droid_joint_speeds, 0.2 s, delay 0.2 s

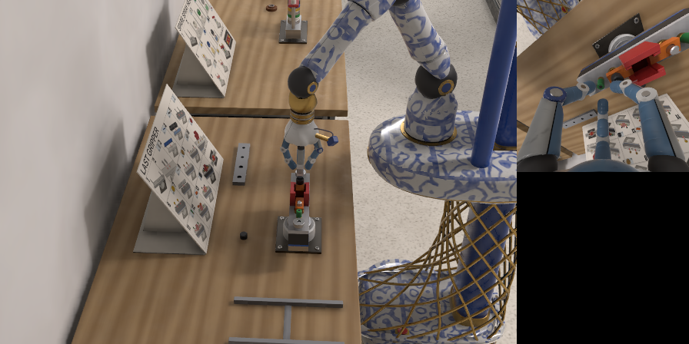R joints -24 23 13 106 -7 51 11, 422 252 1027, 1 0 -100, 87 49 1, 26, tips 0 -21 146, 18 11 147, -18 10 147. Torso joints 594. Base. Camera 407 1770 2142, 7 -80 -60, -100 -7 -2

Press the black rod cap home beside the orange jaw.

[0.01, -0.01, 0.00, 0.00, 0.00, 0.00, -0.01, 0.77, 0.000, 0.000, 0.000, -0.024, -0.014, -0.009, 0.000, 0.000, 0.000, 0.000, 0.000, 0.000, 0.00]
